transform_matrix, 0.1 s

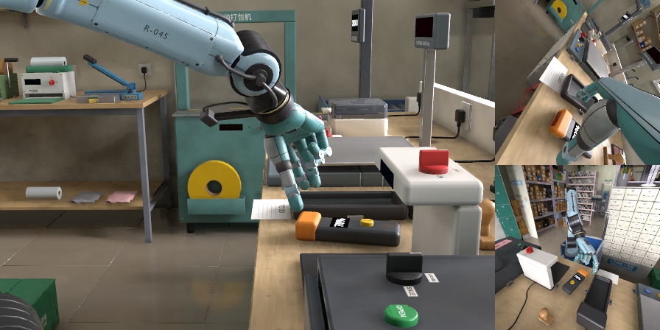R 650 316 961, 32 -7 -94, 21 98 0, 114, tips 18 -13 147, 28 124 148, 8 125 149, -11 47 79, -25 47 71. Camera 608 -600 1229, -6 97 -23, 100 5 -2
matrix: -0.925 0.205 0.320 0.650 0.194 0.979 -0.068 0.316 -0.327 -0.001 -0.945 0.961; gripper: 0.114; thumb: 0.018 -0.013 0.147; index: 0.028 0.124 0.148; middle: 0.008 0.125 0.149; ring: -0.011 0.047 0.079; little: -0.025 0.047 0.071

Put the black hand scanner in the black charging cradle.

matrix: -0.924 0.207 0.321 0.654 0.196 0.978 -0.066 0.316 -0.327 0.002 -0.945 0.954; index: 0.028 0.121 0.149; middle: 0.008 0.124 0.149; little: -0.025 0.046 0.071
